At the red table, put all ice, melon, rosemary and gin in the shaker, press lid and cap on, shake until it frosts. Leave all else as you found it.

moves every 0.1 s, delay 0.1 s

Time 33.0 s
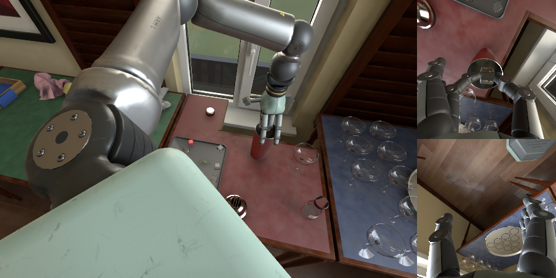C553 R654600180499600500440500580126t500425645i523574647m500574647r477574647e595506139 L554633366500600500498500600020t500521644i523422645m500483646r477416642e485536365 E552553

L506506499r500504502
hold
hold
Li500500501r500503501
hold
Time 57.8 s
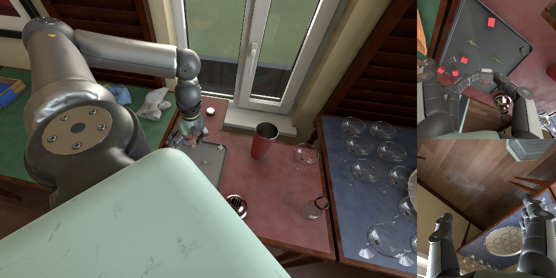C553 R655600180499600500440500580126t500425645i523574647m500574647r477574647e596506139 L493643358500600500597500526019t500519644i523410639m500483646r477410639e426552358 E552553

Re501501501 L557476507i500507504r500506504e557484525
L560481507i500507504r500507504e563474521
L561486508e564466515
L560492507i500504502r500502501e565467508
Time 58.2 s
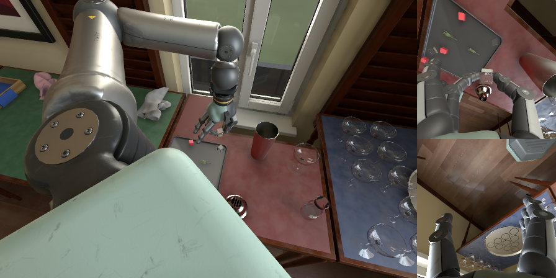C553 R655600180499600500440500580126t500425645i523574647m500574647r477574647e596506139 L519633360499600500597501526019t500519644i523418643m500483646r477417643e452542366 E552553

L561496509r500501500e567474502
L559501508
L553504507
L541505505i500502500r500502501
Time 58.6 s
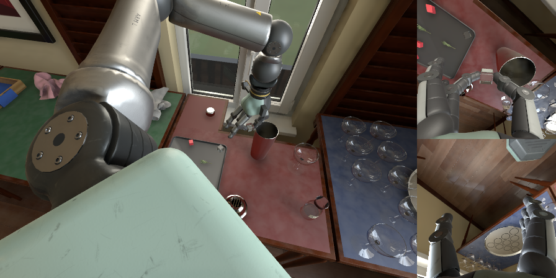C553 R654600180499600500440500580126t500425645i523574647m500574647r477574647e596506139 L545632364499600500597501526019t500519644i523420645m500483646r477419644e479535366 E552553

L528507504
L516508503
L507505501
hold
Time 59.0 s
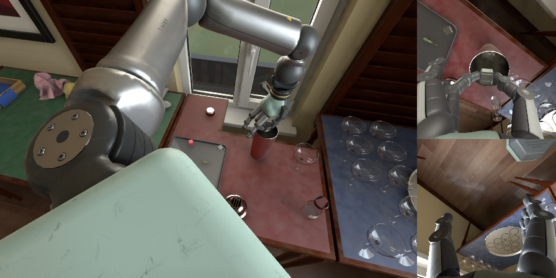C553 R654600180499600500440500580126t500425645i523574647m500574647r477574647e595506139 L556635365499600500597501526019t500519644i523423645m500483646r477421645e487536364 E552553

L498500500
hold
hold
hold
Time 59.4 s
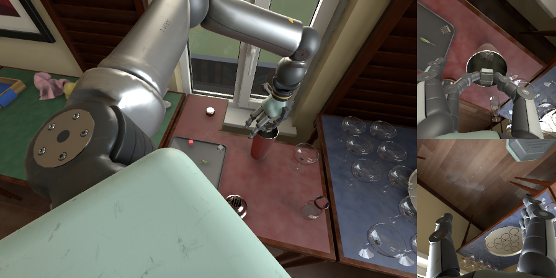C553 R654600180499600500440500580126t500425645i523574647m500574647r477574647e595506139 L557635365500600500597500526019t500519644i523422645m500483646r477421645e488537364 E552553

hold
L497499500
hold
hold
hold
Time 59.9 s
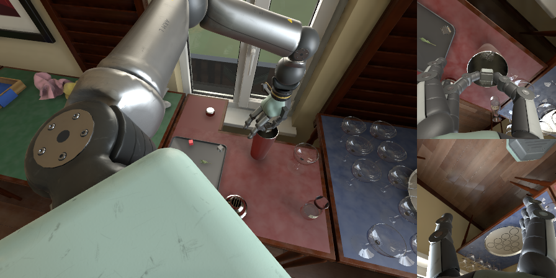C553 R654600180499600500440500580126t500425645i523574647m500574647r477574647e595506139 L556635365500600500597500526019t500519644i523422645m500483646r477421645e487537364 E552553

L499499500t500494498m500510497r500501500
L499498500t500498499m500503499
L499496500t500501500m500499500r500499500
L499496500r500499500
L499496499t500501500m500499500
L499495499t500501500
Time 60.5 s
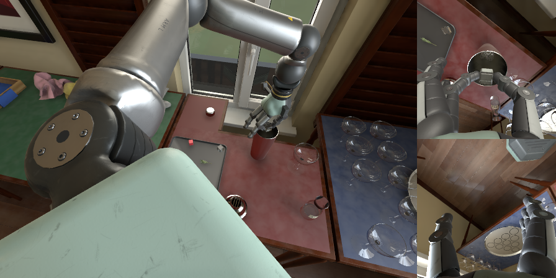C553 R654600180499600500440500580126t500425645i523574647m500574647r477574647e596506139 L556634365500600500597500526022t500521645i523422645m500481647r477421645e487536364 E552553

L499493500t500504500i500497499m500497500r500497499
L496492500500499500500t500507500i500489495m500493500r500490494
L484494496500493500500t500507500i500483491m500493500r500484490
L470498492500485501500i500484490r500485490
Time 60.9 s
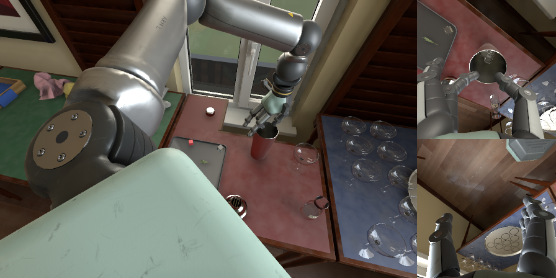C553 R654600180499600500440500580126t500425645i523574647m500574647r477574647e595506139 L554631364499600500595501530032t500526645i523413641m500476647r477413641e484535365 E552553

L456501490499478501500i500487491m500497500r500487491e463503506
L446503488499473501500i500490492r500491493e454505505
L442506487499471502500r500494495e450510503
L443509487498471502500r500497497e449513500
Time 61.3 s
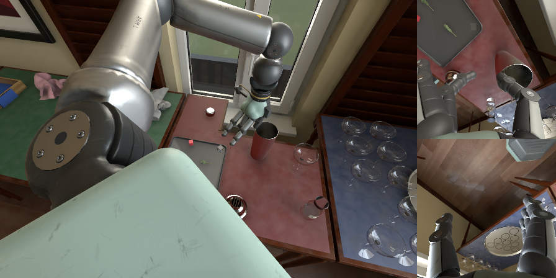C553 R654600180499600500440500580126t500425645i523574647m500574647r477574647e596506139 L533633360498600499578502563037t500528645i523400631m500473647r477400631e465538367 E552553

L444513487498471501500i500498498r500497497e448515496
L445516487498471501500
L446519487498471502500
L446522487498471502500
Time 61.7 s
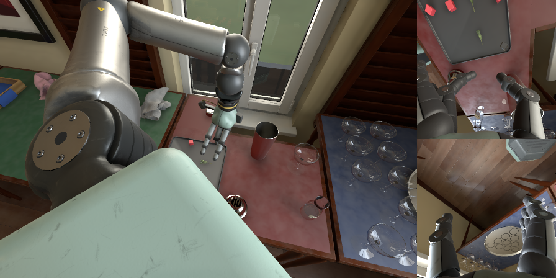C553 R655600180499600500440500580126t500425645i523574647m500574647r477574647e596506139 L509640355498600495543505590038t500528645i523398629m500473647r477400632e441545364 E552553

L449524487498472501500r500496496
L449526487498471500500
L449527487498471500500
L449527487498471500500
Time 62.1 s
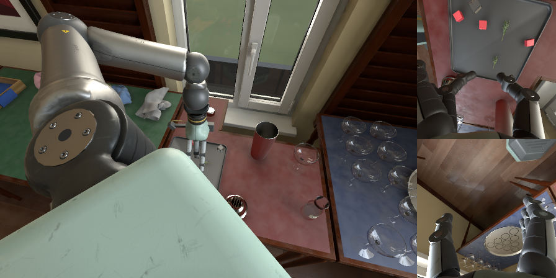C553 R655600180499600500440500580126t500425645i523574647m500574647r477574647e596506139 L490650350500600492506508599038t500528645i523398629m500473647r477400632e424552357 E552553

L450527488498471500500e456506464
L451527488499472500500e462501463
L456524490499475500500
L465518492499480499500
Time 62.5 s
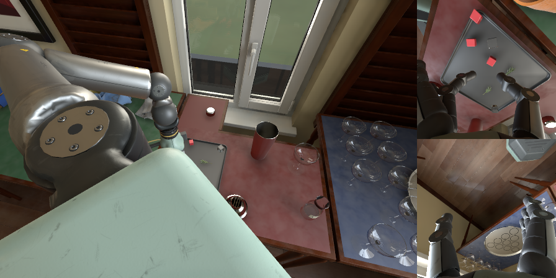C553 R655600180499600500440500580126t500425645i523574647m500574647r477574647e597506140 L467663346505599490460511591038t500528645i523398629m500473647r477400632e401555337 E552553

L474513494499485500500
L483509496500490500500
L491505497500495500500
hold
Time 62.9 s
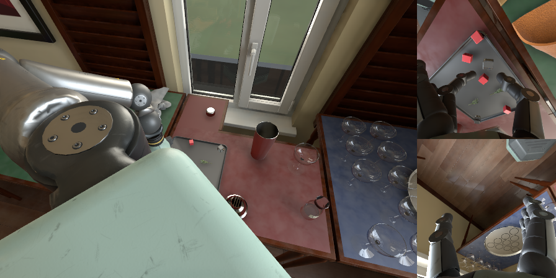C553 R655600180499600500440500580126t500425645i523574647m500574647r477574647e597506140 L459668344507599490446512583038t500528645i523398629m500473647r477400632e396554331 E552553

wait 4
L500499499
hold
L500499500
hold
hold
L499513498t500499500m500502500r500497498e507497510
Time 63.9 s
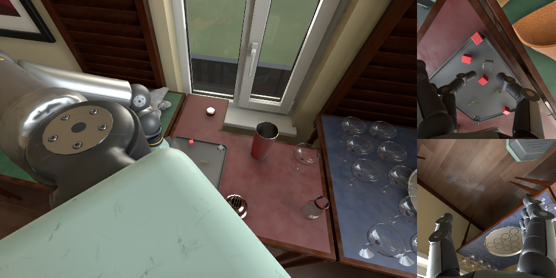C553 R655600180499600500440500580126t500425645i523574647m500574647r477574647e597506140 L459668344507599490446512583038t500528645i523398629m500473647r477400632e396554331 E552553

L499525497500501500500t500496500m500505500e516494522
L499526498e520495524
L500520499t500496500m500505500e515498518
L499511500t500496500m500505500e508498510
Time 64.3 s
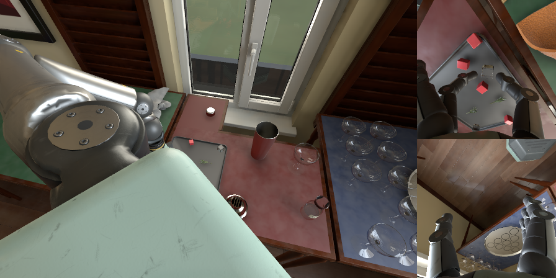C553 R655600180499600500440500580126t500425645i523574647m500574647r477574647e597506140 L459676343506599490447512584032t500526645i523398629m500476647r477398630e401552338 E552553

Lt500496500m500505500
Lt500497501m500505500
Lt500496501m500505500
Lt500501500m500501499
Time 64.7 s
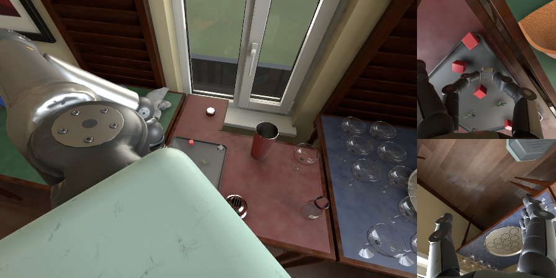C553 R655600180499600500440500580126t500425645i523574647m500574647r477574647e597506140 L459679344506599490447512584023t500522645i523398629m500482647r477398629e403552340 E552553

L500498499t500498499i500501501m500506498r500501501
L504487499t500495498i500504503m500510496r500506505
L510474501t500492497i500506505m500513495
L523460505i500506505r500506505
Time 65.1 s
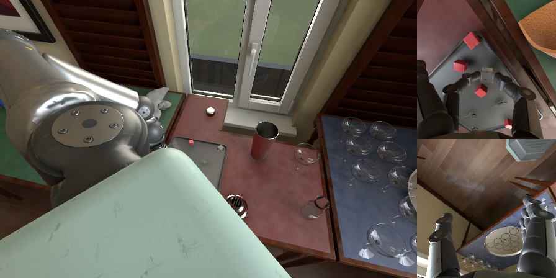C553 R655600180499600500440500580126t500425645i523574647m500574647r477574647e597506139 L459677343506599490447512584021t500522645i523399630m500483646r477399630e402552339 E552553

L534453508t500491497i500506505m500511496r500506505
L542453511501500501500i500506505r500506505
L546455512502500502500i500507505r500507505
L548458512502500502500i500507504r500506504
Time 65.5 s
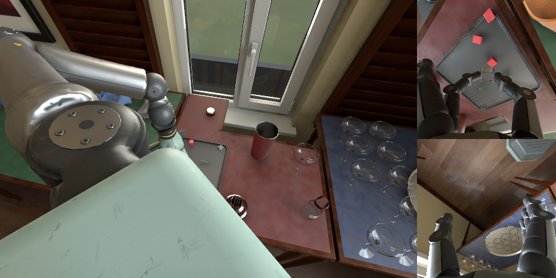C553 R655600181499600500440500580126t500425645i523574647m500574647r477574647e597506140 L476655347506599491447511584020t500521644i523406636m500484646r477407637e408552345 E552553

L550461512502500502500i500507504
L554464512502500501500i500507504r500504502
L556469513502500501500i500507504r500504502
L558476513502500502500i500507504r500504502e561491532
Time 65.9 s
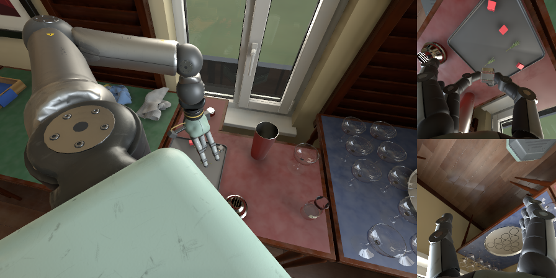C553 R655600180499600500440500580126t500425645i523574647m500574647r477574647e596506139 L498639352504600494446507584020t500521644i523415641m500484646r477413641e427552358 E552553

Re501501501 L561481514i500506503r500505503e568481527
L562487515502501501500e571472519
L562493514503501501500e570468512
L563496515503500501500e573471505
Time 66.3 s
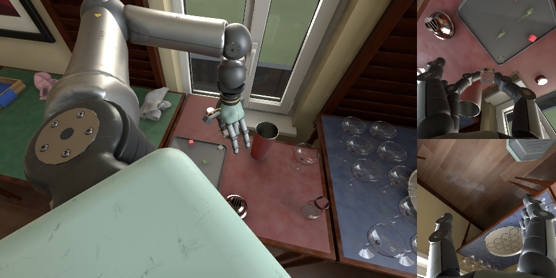C553 R655600180499600500440500580126t500425645i523574647m500574647r477574647e596506139 L525632358502600497447504585020t500521644i523421645m500484646r477418644e457541367 E552553

L559500515503500501500e568483499
L553503513
L542505510
L528507507
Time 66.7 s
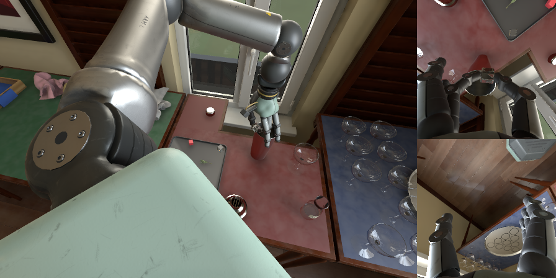C553 R654600180499600500440500580126t500425645i523574647m500574647r477574647e595506139 L550632364500600500447500585020t500521644i523421645m500484646r477419644e481536366 E552553

L517509504
L507506502
hold
hold
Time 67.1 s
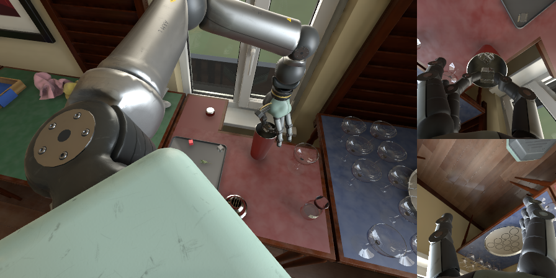C553 R654600180499600500440500580126t500425645i523574647m500574647r477574647e595506139 L557635365500600500447500585020t500521644i523421645m500484646r477419644e487538365 E552553

hold
hold
hold
L498499499
hold
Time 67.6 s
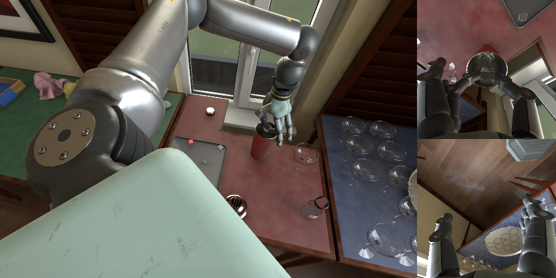C553 R654600180499600500440500580126t500425645i523574647m500574647r477574647e595506139 L557635365500600500447500585020t500521644i523421645m500484646r477419644e486538365 E552553

L498499500
hold
hold
L499499500t500494498i500501500m500508498
L499498500t500498499m500503499
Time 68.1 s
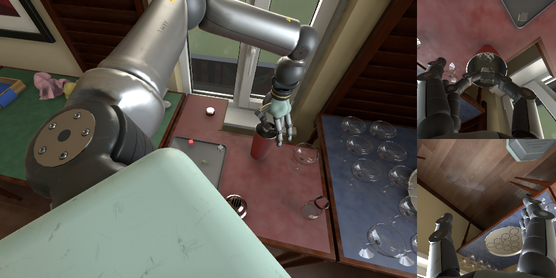C553 R654600180499600500440500580126t500425645i523574647m500574647r477574647e596506139 L557635365501600500447500585020t500521644i523422645m500484646r477419644e486538365 E552553

L499496500t500501500i500499500m500500499
L499495499i500499500m500500499
L498495499t500501500m500499500
L498495500t500501500m500499500
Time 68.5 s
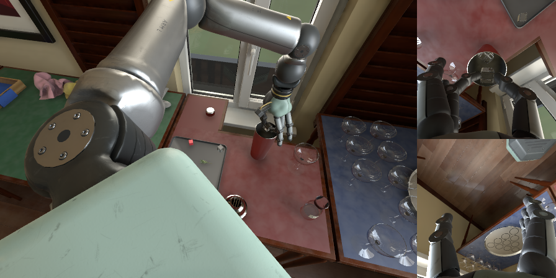C553 R654600180499600500440500580126t500425645i523574647m500574647r477574647e596506139 L557633365501600500447500585023t500523644i523421645m500482646r477419644e486537365 E552553

L499494500t500503500m500497500e504493498
L497493500500499500500t500507500i500492496m500492500r500493496e502490498
L483495502499498500500t500506500i500486492r500488493e488491501
L467499505498496499500t500504500i500483489r500485490e468497505
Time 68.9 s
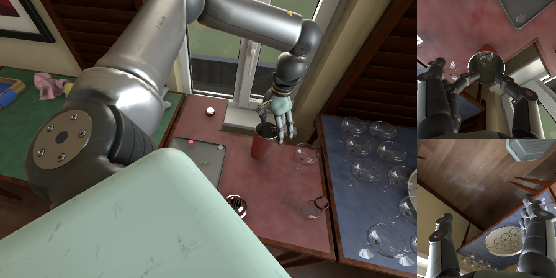C553 R654600180499600500440500580126t500425645i523574647m500574647r477574647e595506139 L554631366500600500446501584033t500527644i523415642m500476646r477414641e483534365 E552553

L450504508498494498500i500487491m500497500r500487490
L441511509497492498500i500489492r500491493
L443522509497492498500i500492494
L448534508497492498500r500494495
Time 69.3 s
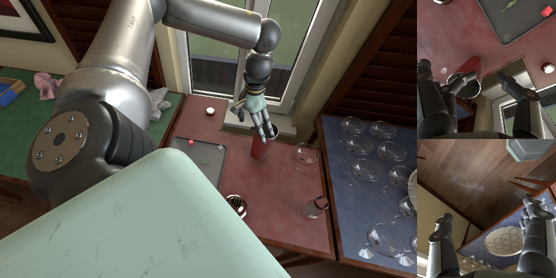C553 R655600180499600500440500580126t500425645i523574647m500574647r477574647e596506139 L532636370504600496437505577037t500529644i523399631m500474646r477402634e460539367 E552553

L458544506497492498500i500498498
L467551504498492498500r500497497
L478549502499493498500
L486541501499495498500i500498498r500497497
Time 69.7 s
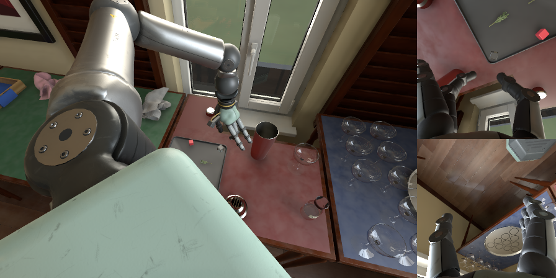C553 R655600180499600500440500580126t500425645i523574647m500574647r477574647e596506139 L518657372507600493429510569038t500529644i523400631m500474646r477400632e448549366 E552553

L492530501499496499500r500496496
L495520501499497499500r500496496
L498510500r500497497
L499502499
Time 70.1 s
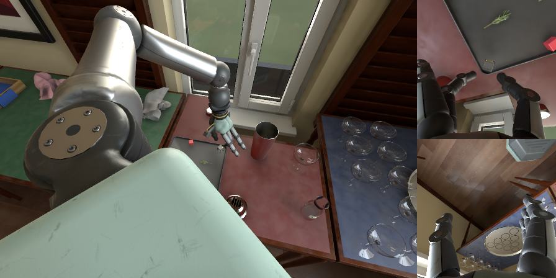C553 R655600180499600500440500580126t500425645i523574647m500574647r477574647e596506139 L515667372509599491426512566038t500529644i523400631m500474646r477400632e449553366 E552553

Li500497497
Lr500497498
hold
Lr500496496
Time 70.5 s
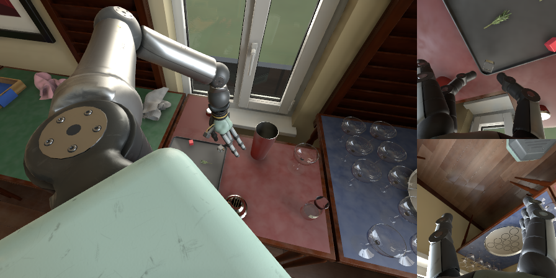C553 R655600180499600500440500580126t500425645i523574647m500574647r477574647e596506139 L515667372509599492426512566038t500529644i523400631m500474646r477399631e449553366 E552553

Lr500498498
L500499499
hold
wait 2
L500513500500502500500t500497500i500498498m500503500
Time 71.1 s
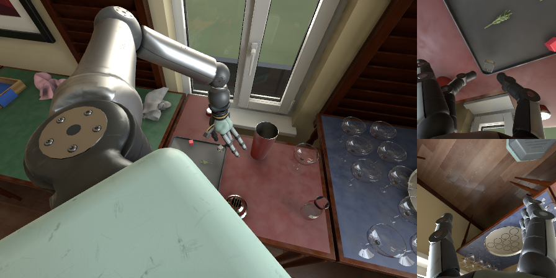C553 R655600180499600500440500580126t500425645i523574647m500574647r477574647e596506139 L516667372509599492426512566038t500529644i523400631m500474646r477397629e449553366 E552553

L500526501501503500500t500496500m500504500
L499528501e510518501
L499520501t500496500m500504500
L498510499t500496500i500497497m500504500
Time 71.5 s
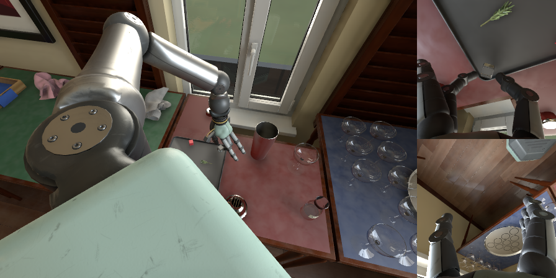C553 R655600180499600500440500580126t500425645i523574647m500574647r477574647e596506139 L516676373508599492428511568031t500526644i523401632m500477646r477397629e453558366 E552553

L499502500500500499500t500496501
Lt500497501m500504501
Lt500496501
Lt500495500m500504500
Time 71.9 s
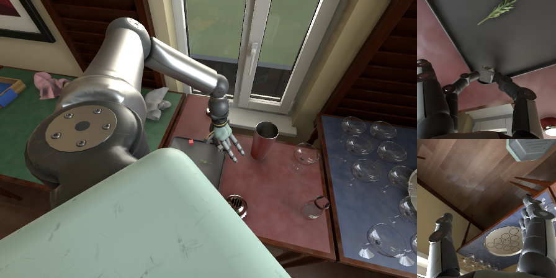C553 R655600180499600500440500580126t500425645i523574647m500574647r477574647e596506139 L516678373509599492428512568023t500522645i523401632m500481647r477397629e453558367 E552553

L500498499t500498500m500502500
L500487498t500497499i500497497m500506498r500501501
L501473499t500495498i500499499m500511496r500505505
L503456499t500492497i500503502m500515494r500506505
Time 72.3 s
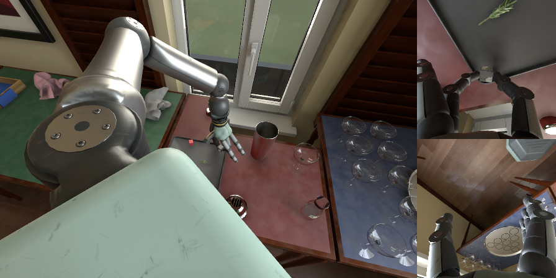C553 R655600180499600500440500580126t500425645i523574647m500574647r477574647e596506139 L516676372509599492428512568021t500520645i523401633m500481647r477397629e452557366 E552553

L505444498501500501500i500505504r500506505
L507439498502500502500t500491497i500506504r500506505
L509438498502500503500i500504503r500506505e502476500
L511440497501500503500r500507505e510474501
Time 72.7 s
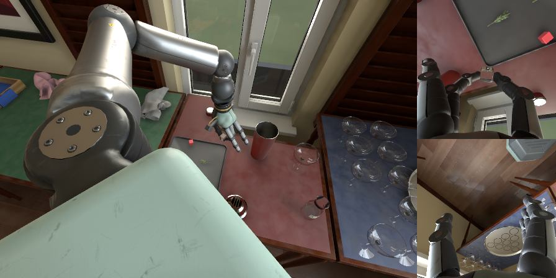C553 R655600180499600500440500580126t500425645i523574647m500574647r477574647e596506139 L519651372508600494428510569019t500520645i523410639m500483646r477404635e446548365 E552553

L517441497502500503500
L528459495502500503500e534478504
L543475493502500503500i500501500r500504502e551475505
L554491491502500503500i500501500r500505503e567475502
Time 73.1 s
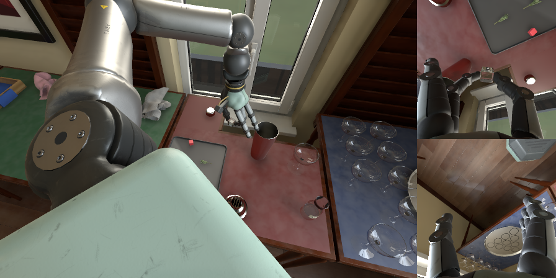C553 R655599180499600500440500580126t500425645i523574647m500574647r477574647e596506139 L529630370504600497427505569019t500520645i523411640m500483646r477411640e459537367 E552553

L556503491502500503500
L549509492502500502500i500504502m500513496r500505503
L539510493501500501500i500506503
L525511495
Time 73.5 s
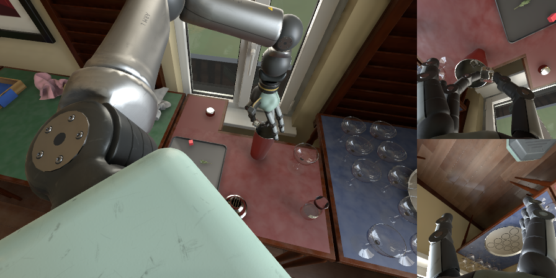C553 R654600180499600500440500580126t500425645i523574647m500574647r477574647e595506139 L551631367500600500427500569019t500520645i523413641m500483646r477416643e483535365 E552553

L512511497i500505503
L504508499i500505502m500513495
hold
hold
